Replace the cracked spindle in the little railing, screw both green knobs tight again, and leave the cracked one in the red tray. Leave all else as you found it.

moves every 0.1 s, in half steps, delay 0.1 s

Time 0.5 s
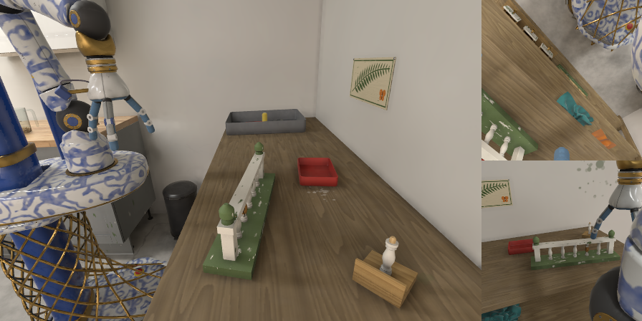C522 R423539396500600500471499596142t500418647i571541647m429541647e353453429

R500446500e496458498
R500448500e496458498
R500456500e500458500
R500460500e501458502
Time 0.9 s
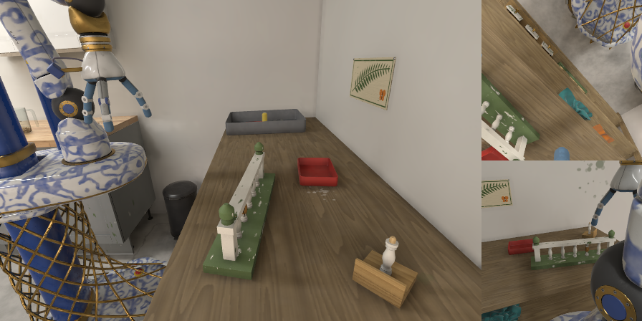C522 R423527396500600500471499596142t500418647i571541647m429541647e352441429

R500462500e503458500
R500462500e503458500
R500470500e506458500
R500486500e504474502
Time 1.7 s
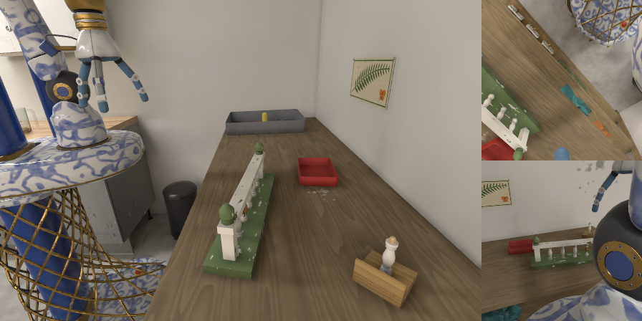C522 R423518396500600500471499596142t500418647i571541647m429541647e353431429

hold
B502496497
B506487491
B511476484
B515466477
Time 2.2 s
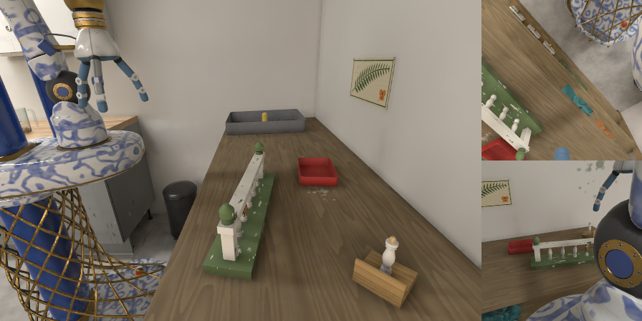C522 R425518392500600500473500596142t500418647i571541647m429541647e357431424

B519458472
B522451467
B524445463
B525441460
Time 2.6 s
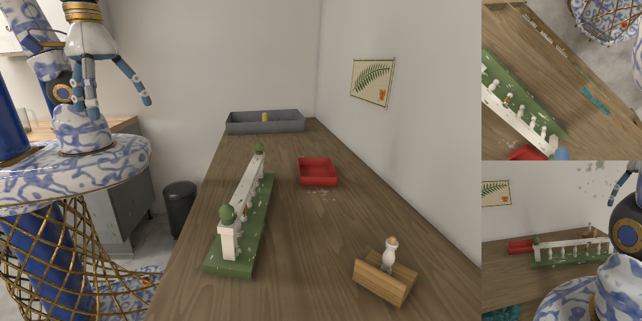C522 R434518370500600500482500598142t500418647i571541647m429541647e370431407

B525440460
B525442461
B524445462
B522449465
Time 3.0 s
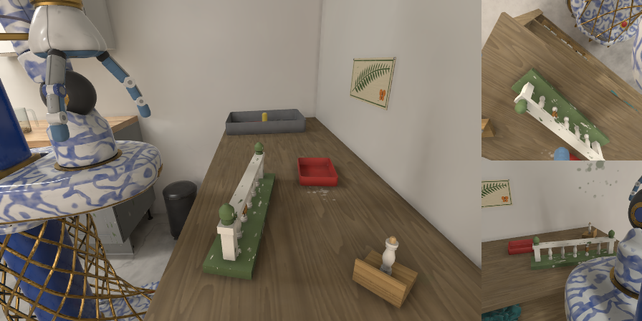C522 R443518338500600501494499600142t500418647i571541647m429541647e384431383

B519455470
R498498501 B516463476
B512473482
B508484488
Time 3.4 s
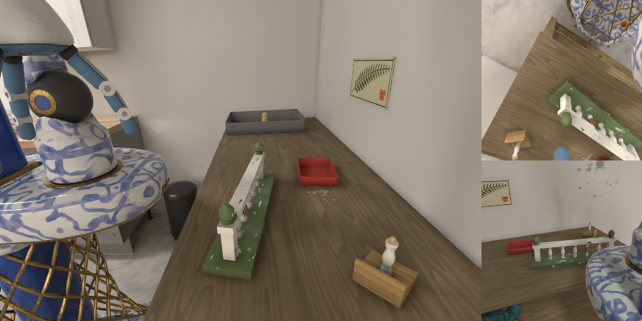C522 R446518317500600501502499600142t500418647i571541647m429541647e390431369

hold
hold
hold
hold
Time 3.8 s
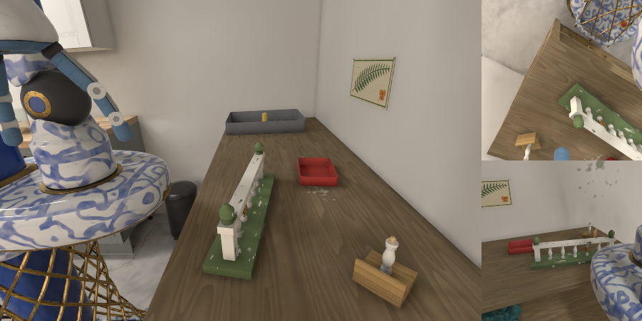C522 R447518312500600501504499600142t500418647i571541647m429541647e391431365

R503502500500502500500
R515514511500510500500t500506500i495497500m505497500
R528524523500526500500t500512500i490494500m510494500
R535528525500558500500i490494500m510494500
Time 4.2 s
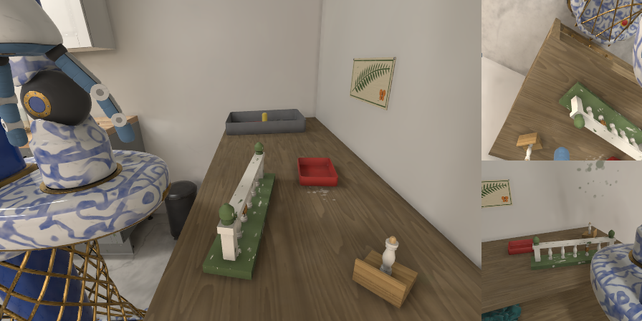C522 R449520314500600501510499600141t500421647i568539647m432539647e394430366

R532528525500588500500t500509499i491495499m509495499
R534530527502604499500t500506500i491495500m509495500
R535532528500606497500t500506500i490495500m510495500
R538534528500606497500t500506500i490494500m510494500
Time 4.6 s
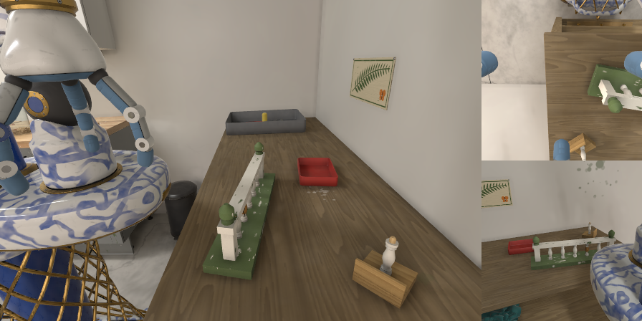C522 R456527319500600501569500572114t500433647i556532647m444532647e402429367

R537534531502606499500t500507500i490494500m510494500
R538532528502606499500t500507500i490494500m510494500
R538534528500606500500t500508500i490494500m510494500
R537534531502606499500t500508500i490494500m510494500
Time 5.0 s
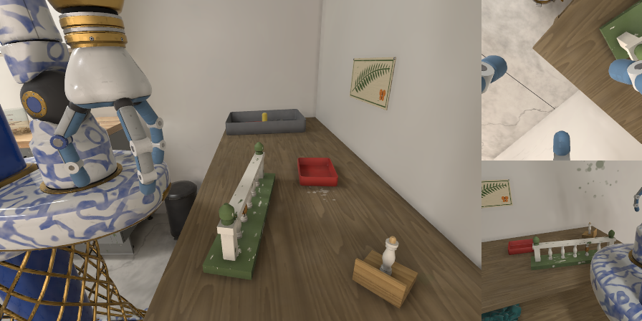C522 R465535326500600500600500500091t500442647i544525647m456525647e411429367

R537534531500606497500t500509500i490494500m510494500
R539532530500606497500t500509500i489494500m511494500
R539532530502606499500t500509500i489494500m511494500
R539532530502606499500t500512500i495497500m505497500
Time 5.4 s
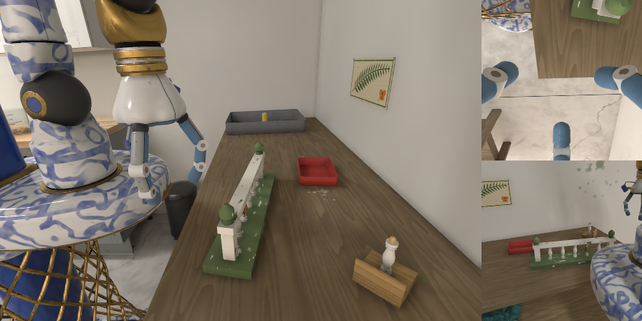C522 R473542333500600500570500428065t500452647i532519647m468519647e420430367

R539530530500606500500t500512500i495497500m505497500
R542526533499606498500t500512500
R542524533499604498500t500504499i493496498m507496498
R537520531500606497500t500515495i479488491m521488491
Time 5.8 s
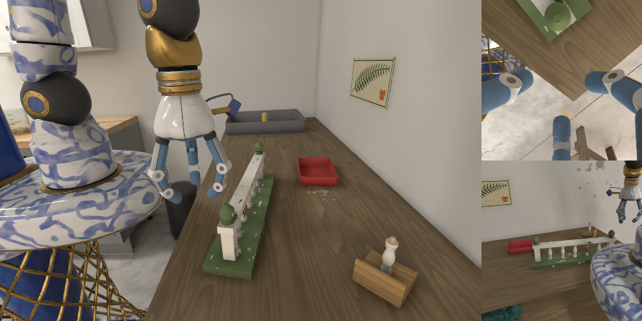C522 R482549340499600499497499400047t500466647i526515647m474515647e430432368

R535516528502606499500t500504500i501500500m500501500
R531512526502606499500t500509498i493496497m508496497
R528510523499606498500t500496502i511506504m489506504
R523508517499606498500
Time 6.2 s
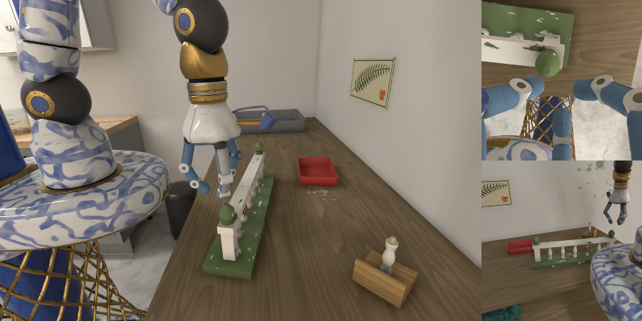C522 R489552346499600500426499433028t500474645i518510644m483511644e438434372

R517506514502598499500t500496502
R511502506502562499500
hold
hold
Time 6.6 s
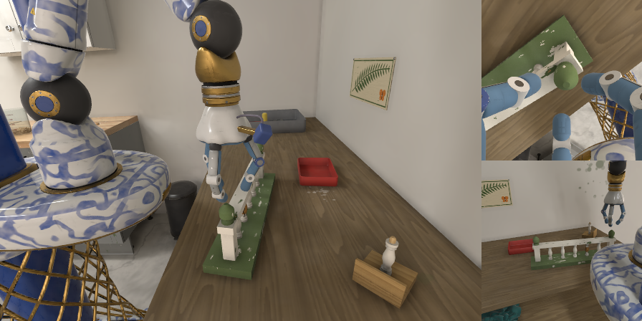C522 R492553348499600501401499484042t500471647i525514646m475514646e440435374

hold
R493514501
R489532502498500501500
R492542499
